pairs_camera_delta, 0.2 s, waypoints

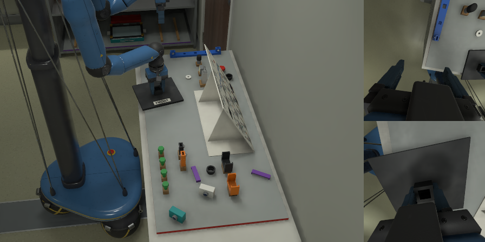R -115 -147 2033, 0 72 70, 94 -24 25, 40. L -107 -525 2149, -1 72 69, 13 69 -71, 94. Base. Camera 1348, 0 -72 -70

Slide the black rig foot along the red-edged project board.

R: position x=+3 y=+6 z=-16 rotation rx=-0.1 ry=+7.1 rz=+6.9 grip=-12 | L: position x=-1 y=+0 z=+0 rotation rx=+0.1 ry=+0.1 rz=-0.1 | base forward=+0 left=+0 turn_left=+0.0
